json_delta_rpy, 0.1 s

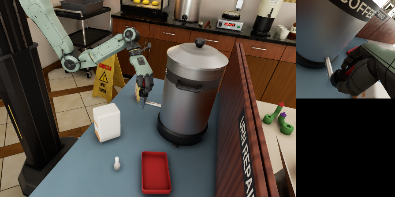R 624 88 199, 0 1 -100, 75 -67 -1, 37, tips 19 28 149, 31 84 150, 8 84 150, -13 48 80. Camera 902 -739 726, -24 79 -56, 94 34 7

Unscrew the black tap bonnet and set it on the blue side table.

{"arm": {"position": {"x": -0.1, "y": 0.5, "z": -0.1}, "rotation": {"roll": 0.0, "pitch": -0.1, "yaw": -3.2}, "grip": 0.26, "thumb": {"thumb_x": 0.1, "thumb_y": 1.8, "thumb_z": -0.5}, "index": {"index_x": 0.0, "index_y": -1.1, "index_z": -0.5}, "middle": {"middle_x": 0.0, "middle_y": -1.2, "middle_z": -0.5}}}
